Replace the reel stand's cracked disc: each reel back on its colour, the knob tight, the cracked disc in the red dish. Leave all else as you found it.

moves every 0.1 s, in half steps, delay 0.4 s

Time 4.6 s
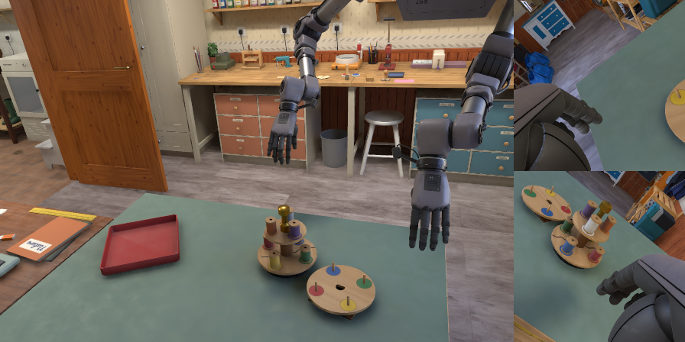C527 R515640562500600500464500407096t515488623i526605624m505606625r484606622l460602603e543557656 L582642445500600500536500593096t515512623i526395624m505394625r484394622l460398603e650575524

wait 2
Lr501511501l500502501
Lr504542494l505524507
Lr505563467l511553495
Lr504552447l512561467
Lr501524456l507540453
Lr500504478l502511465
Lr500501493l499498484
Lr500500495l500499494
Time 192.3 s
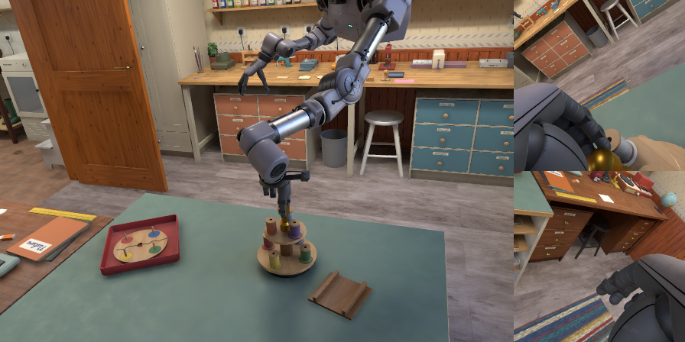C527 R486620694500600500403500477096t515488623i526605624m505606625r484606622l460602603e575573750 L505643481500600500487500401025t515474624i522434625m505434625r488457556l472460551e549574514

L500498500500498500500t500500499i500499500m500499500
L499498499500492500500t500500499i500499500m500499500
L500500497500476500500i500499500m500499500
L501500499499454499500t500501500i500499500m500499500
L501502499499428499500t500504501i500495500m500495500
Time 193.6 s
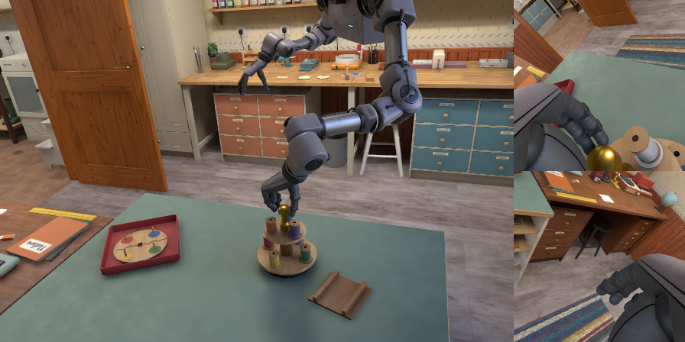C527 R486620694500600500403500477096t515488623i526605624m505606625r484606622l460602603e575573750 L506643480502600499584498446039t514480624i523426625m505426625r489460563l473462556e592585506

L497500500497398503500
L499500499496396502500
L497500500497394500500
L499500499497394500500
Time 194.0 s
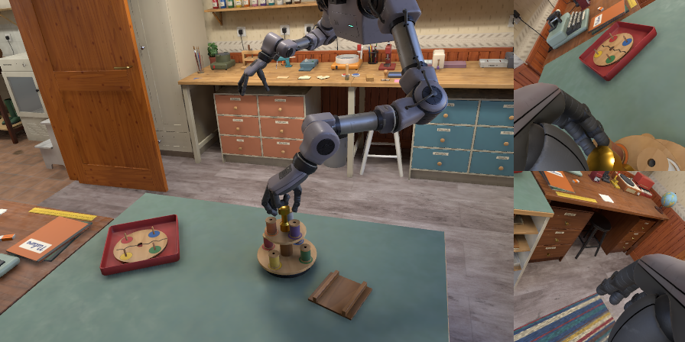C527 R486620694500600500403500477096t515488623i526605624m505606625r484606622l460602603e575573750 L506643481501600501598499519038t514480625i523427625m505427625r489460566l473462559e605591513

L500500500499394499500
L500500500499396499500
L497500500497396497500
L499500501497396497500
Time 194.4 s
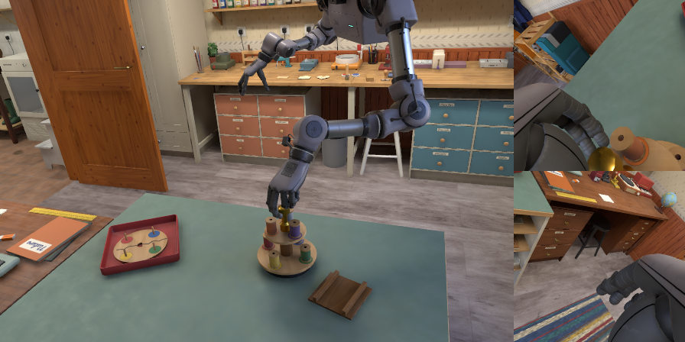C527 R486620694500600500403500477096t515488623i526605624m505606625r484606622l460602603e575573750 L505643481500600501564499577038t514480625i523427625m505427625r489460566l473462559e600600526

L499498501499394499500
L500498500500396497500
L499498499500400497500
L499498501500422497500
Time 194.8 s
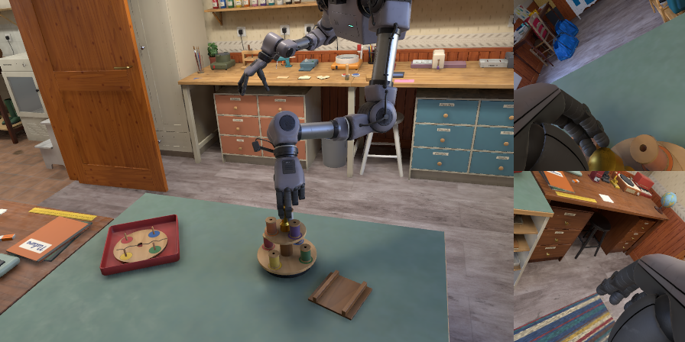C527 R486620694500600500403500477096t515488623i526605624m505606625r484606622l460602603e575573750 L506643481499600501491499600038t514480625i523427625m505427625r489460566l473462559e580605539

L499500501500450497500
L501502501500474497500
L500500500
hold
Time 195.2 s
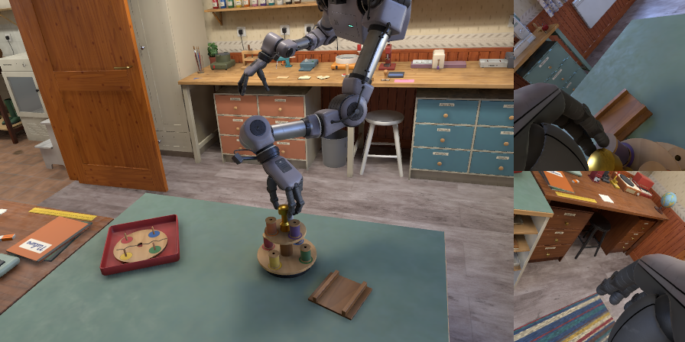C527 R486620694500600500403500477096t515488623i526605624m505606625r484606622l460602603e575573750 L505643481499600500422499562038t514480625i523427625m505427625r489460566l473462559e556597539

hold
Lt501496500i500503500m500503500
Lt501494500i500505500m500505500
Li500505500
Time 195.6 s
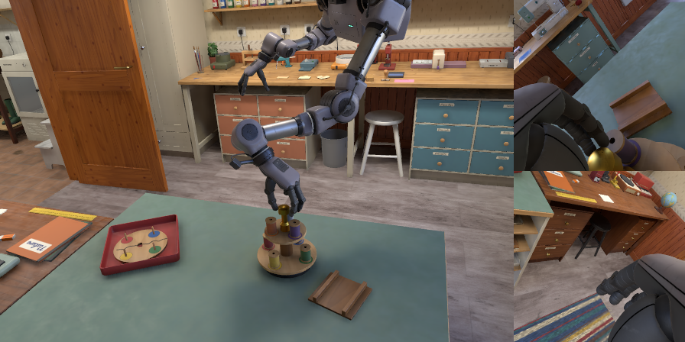C527 R486620694500600500403500477096t515488623i526605624m505606625r484606622l460602603e575573750 L505643481500600500415500553038t514480625i523427625m505427625r489460566l473462559e552594538

Lt500495500i500505500m500505500
Lt500500499i500505500m500505500
L501500499500508500500t500493498i500503499m500502499r500500499
L501500499500544500500t501485496i500506498m500504498r500500497l500500498
L500500500500582500500t502478494i499508497m500506497
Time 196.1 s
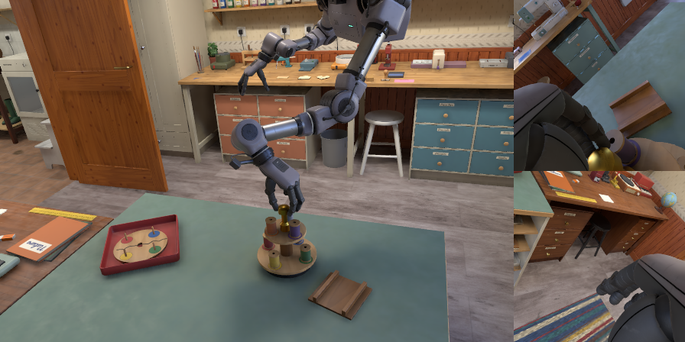C527 R486620694500600500403500477096t515488623i526605624m505606625r484606622l460602603e575573750 L505643481500600500415500553029t515475625i522432626m505432625r489460566l473462559e552594538

L501500501500598500500t502481495i499507498r500500497l500500497
L501500499500602500500t501481495i499508498m500507498r500500497
L503500497500604500500l500500498
L503500497501602501500r500500497l500500498
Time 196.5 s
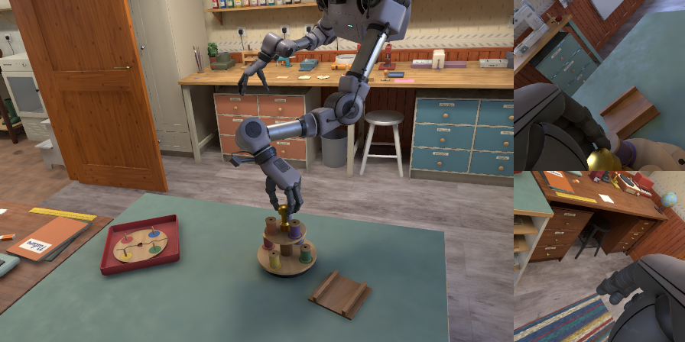C527 R486620694500600500403500477096t515488623i526605624m505606625r484606622l460602603e575573750 L505643481500600500436500577025t515473624i522433625m505433625r489460564l473462558e560600541

L503500497501602501500m500507497r500500497l500500498
L503500497499602501500
L501500499500602503500t501481494r500499497l500499498
L503500497501602501500
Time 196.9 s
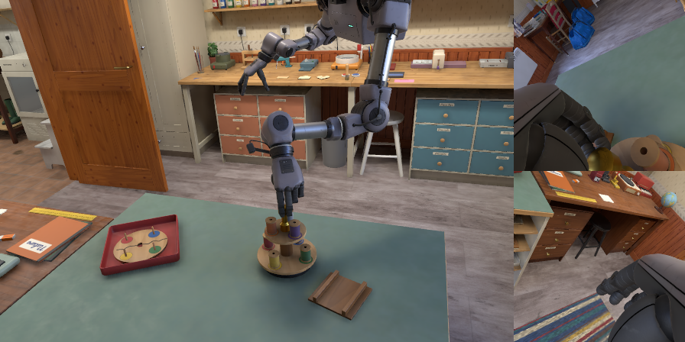C527 R486620694500600500403500477096t515488623i526605624m505606625r484606622l460602603e575573750 L505643481501600500499500600025t515473624i522433625m505434625r489460561l473462556e576605541

L501500496501602501500
L500500497501602501500r500499499l500499498
L500500497503602500500
L500500497503600500500
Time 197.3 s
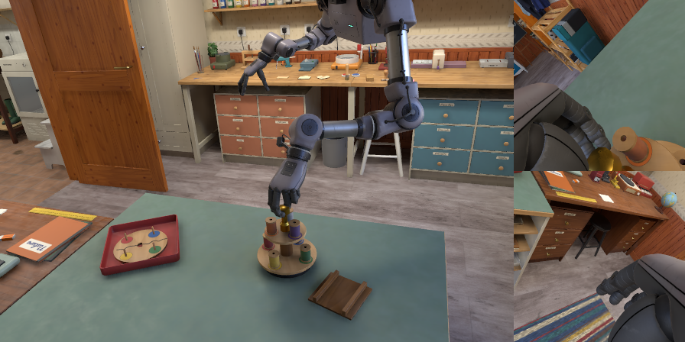C527 R486620694500600500403500477096t515488623i526605624m505606625r484606622l460602603e575573750 L505643481501600500576500565025t516473624i522433625m505434624r488459557l473462553e601600525

L501500496503602500500
L501500496501604501500
L500500497501604501500
L500500497501604499500
